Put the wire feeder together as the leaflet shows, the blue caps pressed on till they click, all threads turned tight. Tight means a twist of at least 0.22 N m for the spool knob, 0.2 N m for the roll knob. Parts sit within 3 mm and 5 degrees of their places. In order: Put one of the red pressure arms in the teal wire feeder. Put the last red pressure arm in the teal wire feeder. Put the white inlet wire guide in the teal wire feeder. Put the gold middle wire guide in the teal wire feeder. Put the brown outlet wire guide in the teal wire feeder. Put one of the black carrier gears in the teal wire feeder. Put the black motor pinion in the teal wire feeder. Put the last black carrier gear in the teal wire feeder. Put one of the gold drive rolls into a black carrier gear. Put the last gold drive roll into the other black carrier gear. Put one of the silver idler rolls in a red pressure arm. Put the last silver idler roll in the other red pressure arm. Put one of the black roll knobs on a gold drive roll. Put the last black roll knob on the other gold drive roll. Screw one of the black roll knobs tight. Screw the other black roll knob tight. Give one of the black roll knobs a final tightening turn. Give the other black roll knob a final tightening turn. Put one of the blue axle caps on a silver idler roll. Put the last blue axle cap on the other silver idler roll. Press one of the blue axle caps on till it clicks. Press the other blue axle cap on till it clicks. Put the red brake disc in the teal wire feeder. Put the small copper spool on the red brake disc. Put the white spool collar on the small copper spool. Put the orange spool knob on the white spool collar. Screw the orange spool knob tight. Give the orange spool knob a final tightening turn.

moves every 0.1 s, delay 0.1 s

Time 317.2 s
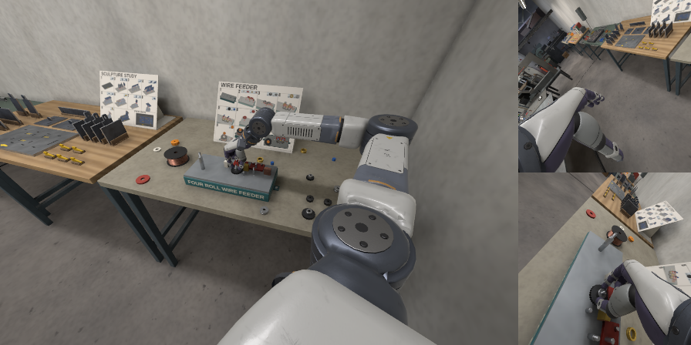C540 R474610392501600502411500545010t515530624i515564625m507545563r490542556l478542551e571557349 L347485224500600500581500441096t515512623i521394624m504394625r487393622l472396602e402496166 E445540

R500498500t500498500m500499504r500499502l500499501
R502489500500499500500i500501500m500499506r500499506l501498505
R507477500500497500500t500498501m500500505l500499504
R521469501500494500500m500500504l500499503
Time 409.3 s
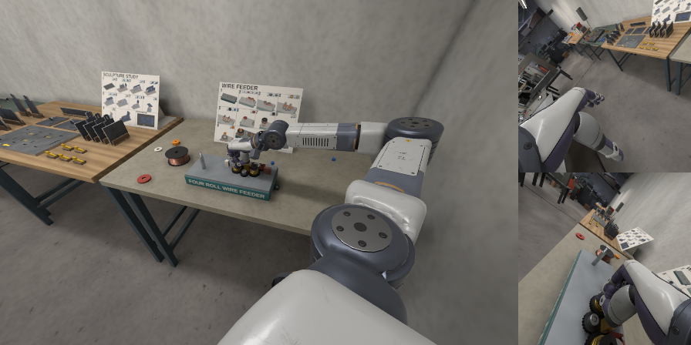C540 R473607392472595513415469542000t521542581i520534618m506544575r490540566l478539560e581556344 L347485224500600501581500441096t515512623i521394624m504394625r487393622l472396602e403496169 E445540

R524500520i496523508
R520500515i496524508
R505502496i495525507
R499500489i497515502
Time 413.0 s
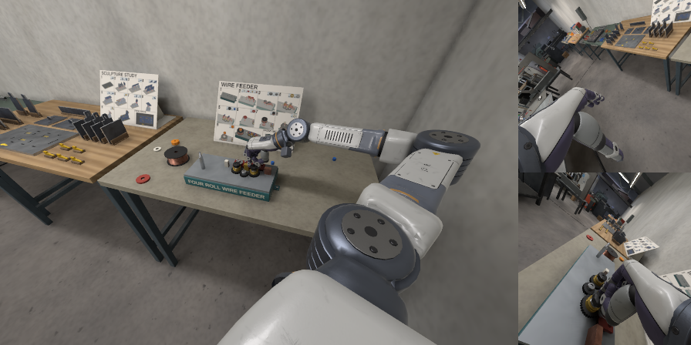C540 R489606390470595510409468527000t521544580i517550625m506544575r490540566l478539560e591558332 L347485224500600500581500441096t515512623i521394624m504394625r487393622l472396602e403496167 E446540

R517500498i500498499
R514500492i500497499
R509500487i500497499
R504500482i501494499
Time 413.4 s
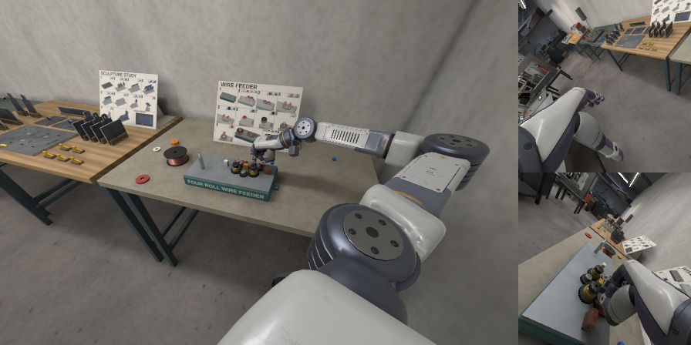C540 R495606390470595510409468528000t521544580i516555627m506544575r490540566l478539560e594559327 L347485224500600500581500441096t515512623i521394624m504394625r487393622l472396602e402496166 E446540

R497500480i501493498
R490500478499498500500
R484500484i500497499
R483499494
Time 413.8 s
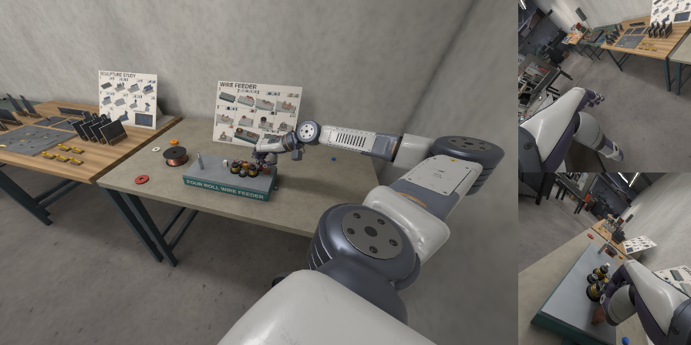C540 R494606385470595510409468527000t521544580i518545623m506544575r490540566l478539560e594558326 L347484224500600500581500441096t515512623i521394624m504394625r487393622l472396602e402496167 E445540

R484500503i500499500
R487501509i500501500
R492501513
R497500517i499507503
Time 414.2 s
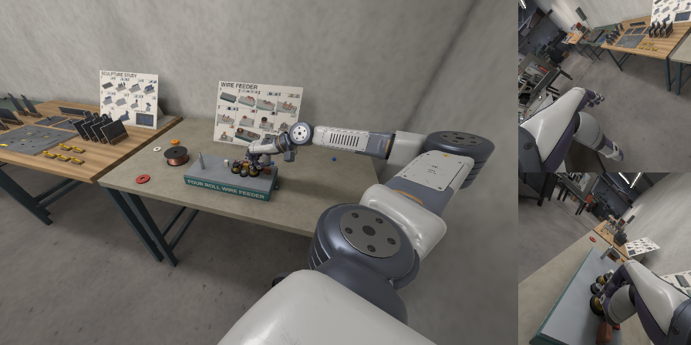C540 R488606385470595509409468527000t521544580i519540621m506544575r490540566l478539560e591557330 L347485224500600500581500441096t515512623i521394624m504394625r487393622l472396602e402496167 E445540

R503500520i498508504
R510501520i499505502
R515502512
R517501504
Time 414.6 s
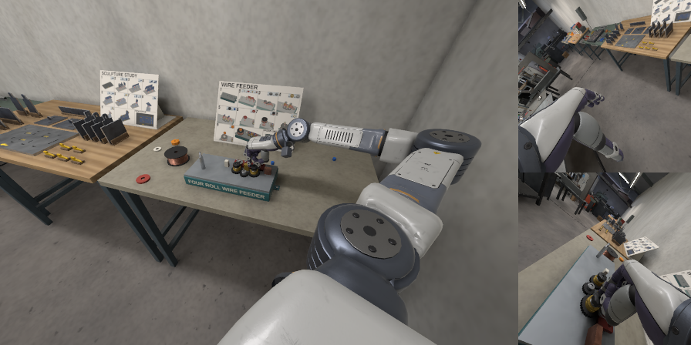C540 R490606391470595509409468527000t521544580i517551625m506544575r490540566l478539560e591558331 L347485224500600500581500441096t515512623i521394624m504394625r487393622l472396602e403496166 E446540

R516499496i500497499
R513499491
R509500487i501493498
R504500483i501491497
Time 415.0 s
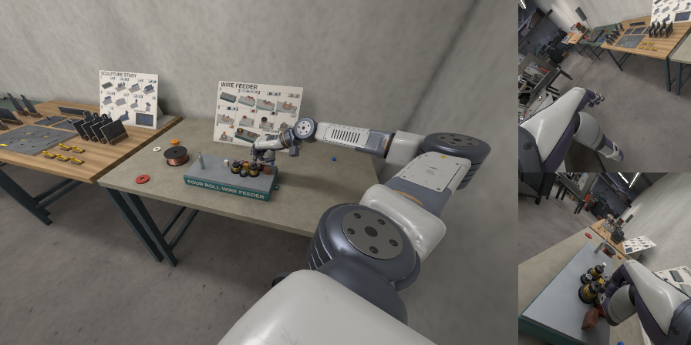C540 R495606390470595510409468527000t521544580i516554626m506544575r490540566l478539560e594558327 L347485224500600500581500441096t515512623i521394624m504394625r487393622l472396602e403496166 E446540

R497499480
R490499477i501490497e501502497
R484500483i501496499e498501503
R484500495e495499508
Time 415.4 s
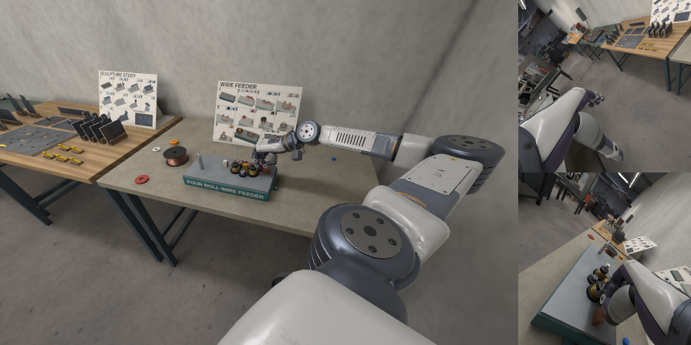C540 R494606384470595510409468527000t521544580i518544623m506544575r490540566l478539560e594558326 L347485224500600500581500441096t515512623i521394624m504394625r487393622l472396602e402496167 E445540

R486502504i499502501
R488501509i499503501
R493500513
R496500517
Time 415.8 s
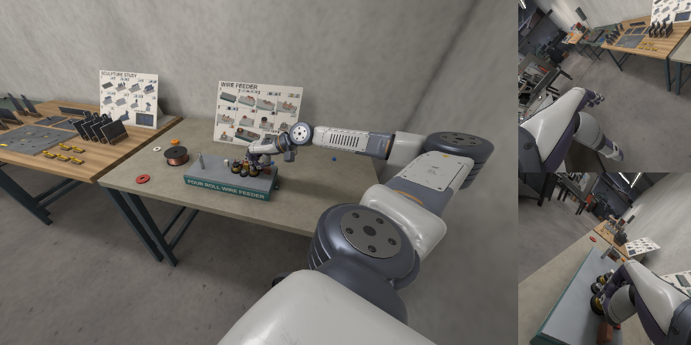C540 R489606384470595509409468527000t521544580i518542622m506544575r490540566l478539560e592557329 L347485224500600500581500441096t515512623i521394624m504394625r487393622l472396602e402496167 E446540

R503500519i499503501
R510500518i499503501
R516501512
R517500504i500499500
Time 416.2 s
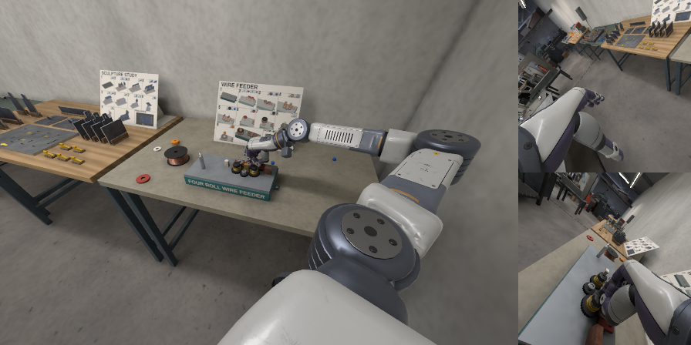C540 R490606391470595509409468527000t521544580i517551626m506544575r490540566l478539560e591558331 L347485224500600500581500441096t515512623i521394624m504394625r487393622l472396602e403496167 E446540

R515499497
R513500492i500497499
R510501487i501493498
R505500482i502490497
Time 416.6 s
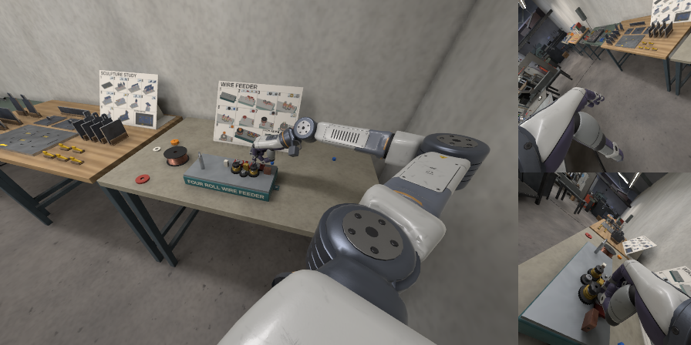C540 R495606391469595510409468527000t521544580i516556627m506544575r490540566l478539560e593559328 L347485224500600500581500441096t515512623i521394624m504394625r487393622l472396602e403496167 E445540

R498500480i502489497
R490500478
R485500487i500497499
R484500495i499500500
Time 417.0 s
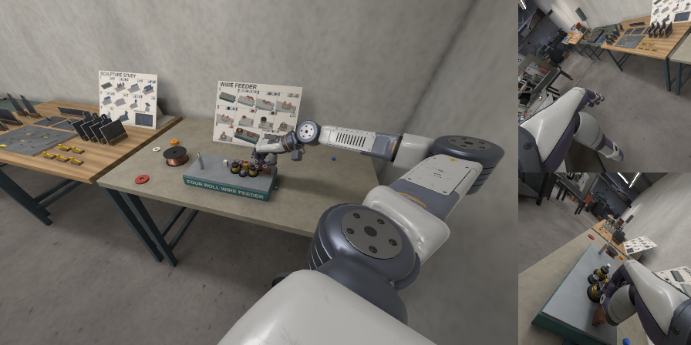C540 R494606385469595510409468527000t521544580i518544623m506544575r490540566l478539560e594557326 L347485224500600500581500441096t515512623i521394624m504394625r487393622l472396602e402496167 E445540

R486501504i500501500
R488501509
R492500513
R496500517i498507504
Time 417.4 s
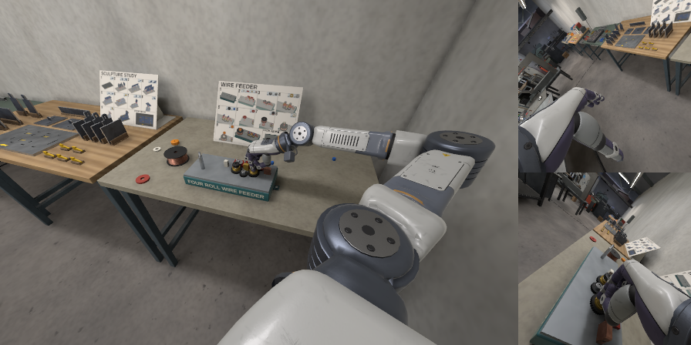C540 R489606385470595509409468527000t521544580i519537620m506544575r490540566l478539560e591557331 L347484224500600500581500441096t515512623i521394624m504394625r487393622l472396602e402496167 E445540

R502500521i498510505
R510501521i498507503
R516502514i499503501
R518500505
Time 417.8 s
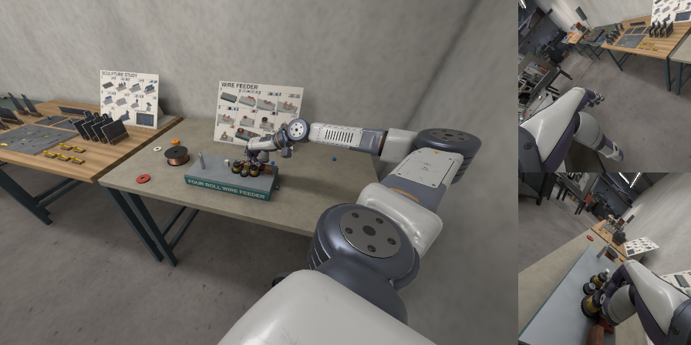C540 R490606390470595509409468527000t521544580i517551625m506544575r490540566l478539560e591558331 L347485224500600500581500441096t515512623i521394624m504394625r487393622l472396602e403496167 E446540

R516499496i500499500
R512499492i500498499
R507500493i501495499
Ri501492498
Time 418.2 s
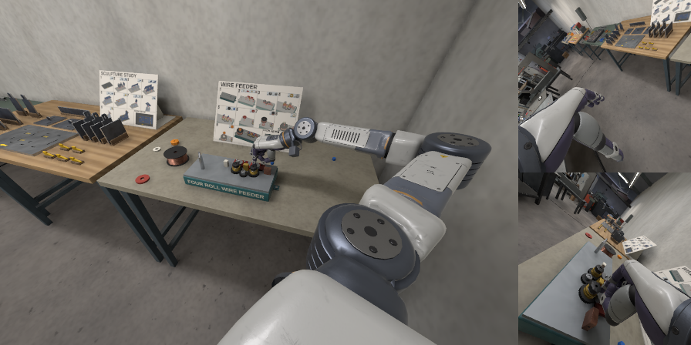C540 R495606391469595510409468527000t521544580i516557627m506544575r490540566l478539560e593558327 L347485224500600500581500441096t515512623i521394624m504394625r487393622l472396602e403496167 E446540

R501500495i502489497
Ri501492498
hold
Ri501495498
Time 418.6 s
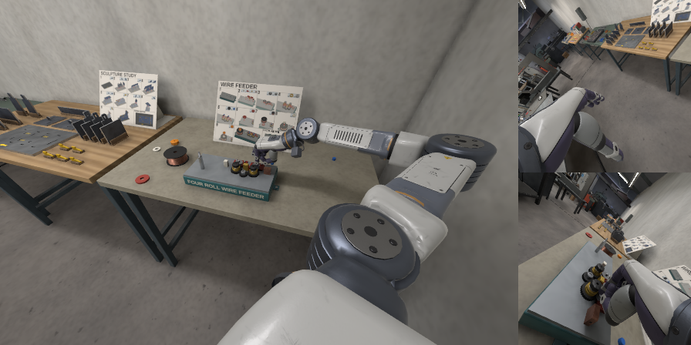C540 R496606390469595510409468527000t521544580i517548625m506544575r490540566l478539560e593558327 L347485224500600500581500441096t515512623i521394624m504394625r487393622l472396602e402496167 E445540

hold
hold
Ri500499500
hold
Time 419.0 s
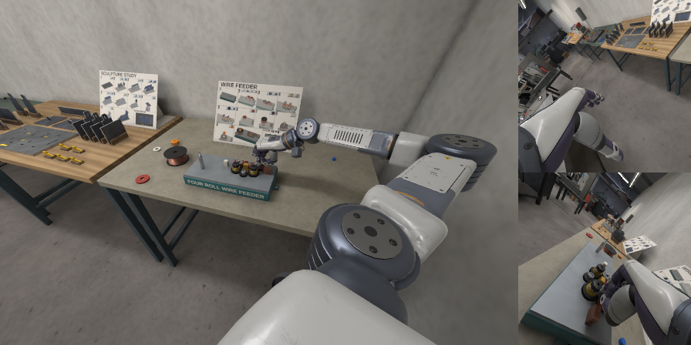C540 R496606390470595510409468527000t521544580i518544623m506544575r490540566l478539560e593558327 L347485224500600500581500441096t515512623i521394624m504394625r487393622l472396602e402496167 E445540

hold
R500500495i499503501
R501500490i499504501
R498500486
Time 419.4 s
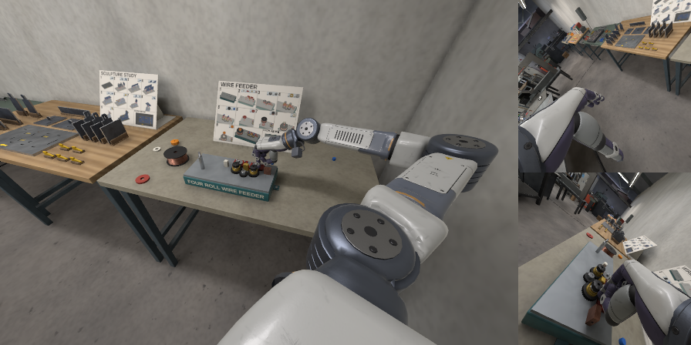C540 R496606389470595510409468527000t521544580i518544623m506544575r490540566l478539560e594558327 L347485224500600500581500441096t515512623i521394624m504394625r487393622l472396602e402496167 E445540

R493500485i499503501
R488500489
R485501494
R484501501
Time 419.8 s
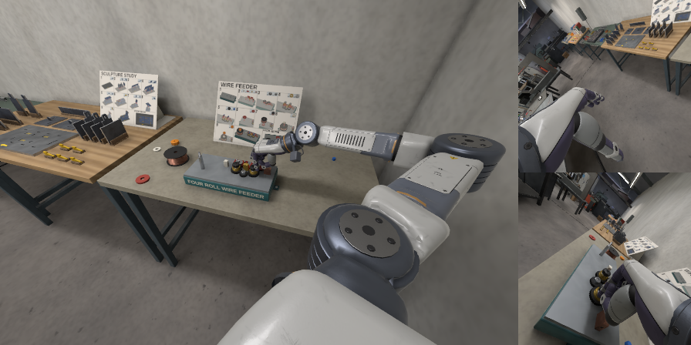C540 R493606384470595510409468527000t521544580i518543622m506544575r490540566l478539560e594557326 L347484224500600500581500441096t515512623i521394624m504394625r487393622l472396602e402496167 E445540

R485500507
R489500513i498508503
R494500518i498510504
R501500521i498511504
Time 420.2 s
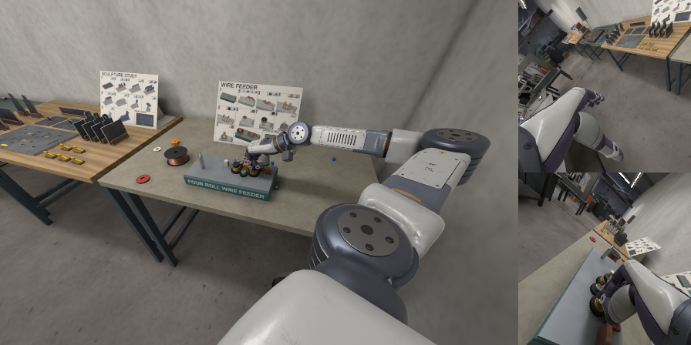C540 R488606386470595509409468526000t521544580i517546624m506544575r490540566l478539560e591556332 L347485224500600500581500441096t515512623i521394624m504394625r487393622l472396602e403496168 E445540

R508500521i499507502
R513501513i499505501
R515500505i500501500
R514499498i500497499
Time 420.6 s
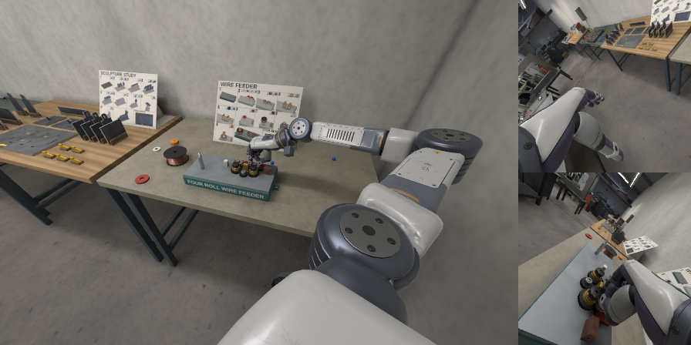C540 R492607391469595509409468527000t521544580i516555626m506544575r490540566l478539560e591557330 L347484224500600500581500441096t515512623i521394624m504394625r487393622l472396602e402496167 E445540

R512499494i501495499
R509500490i501493498
R506501485499500500500i502490497
R502500485
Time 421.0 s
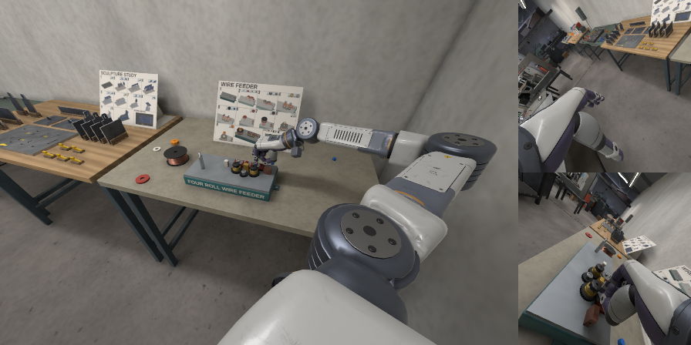C540 R496606389469595510410468528000t521544580i516552626m506544575r490540566l478539560e594557326 L347484224500600500581500441096t515512623i521394624m504394625r487393622l472396602e402496166 E446540

Ri501494498
R497500494
Ri500499500
Ri500499500
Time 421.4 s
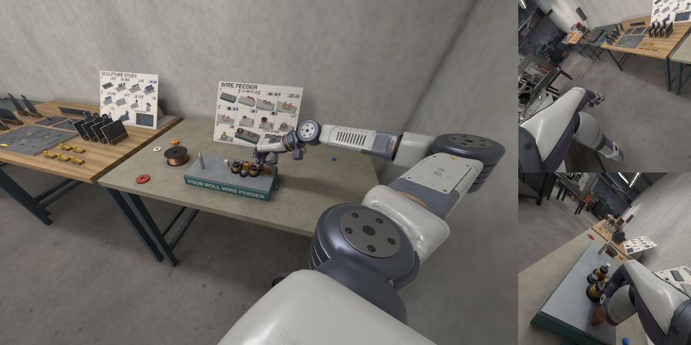C540 R496606387470595509409468527000t521544580i518545623m506544575r490540566l478539560e595557326 L347485224500600500581500441096t515512623i521394624m504394625r487393622l472396602e403496167 E446540

hold
Ri500501500
R497500496i500502501
R493500492e500500501
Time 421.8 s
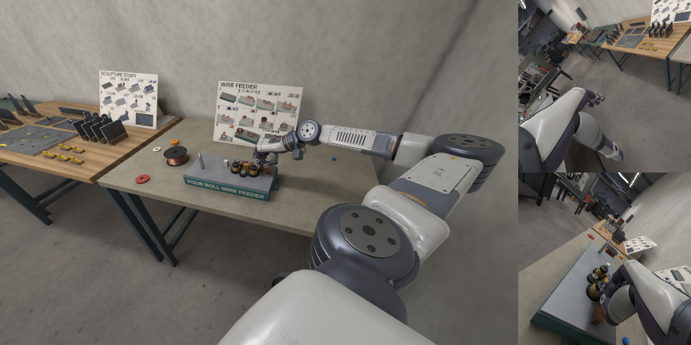C540 R496606386469595509409468527000t521544580i518545624m506544575r490540566l478539560e595557326 L347485224500600500581500441096t515512623i521394624m504394625r487393622l472396602e402496167 E445540

R489500492i500502501e498499503
R486500494i499503501e496499506
R484500500
R484500506
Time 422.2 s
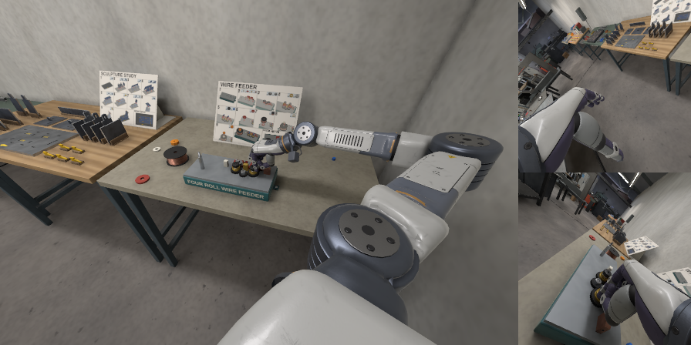C540 R491606384470595509409468527000t521544580i518541622m506544575r490540566l478539560e593557328 L347484224500600500581500441096t515512623i521394624m504394625r487393622l472396602e402496167 E445540

R487500513
R493500518
R501500522
R508501522i498510503
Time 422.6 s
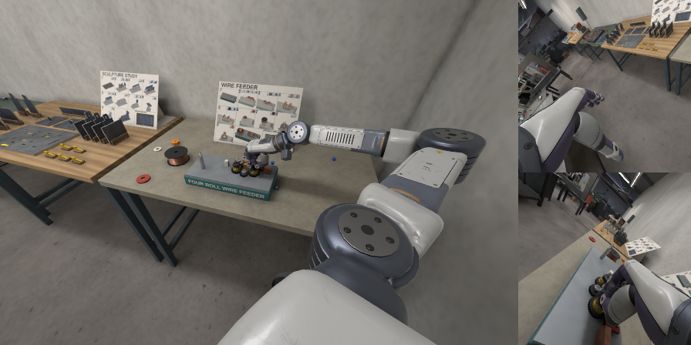C540 R488606389470595509409468527000t521544580i517550625m506544575r490540566l478539560e591557332 L347485224500600500581500441096t515512623i521394624m504394625r487393622l472396602e403496167 E446540

R509501513
Ri499504501
R501498500i500497499
R500499500i501495499
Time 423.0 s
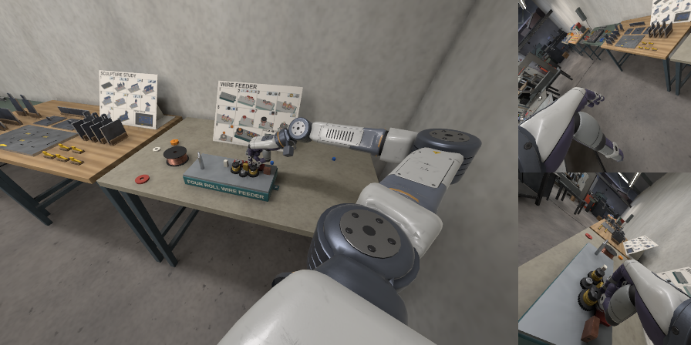C540 R490606391469595509409468527000t521544580i516554626m506544575r490540566l478539560e590557332 L347484224500600500581500441096t515512623i521394624m504394625r487393622l472396602e402495167 E445540

Ri500497499
R500501501i500499500
R497499501i500497499
R494496502500499499500
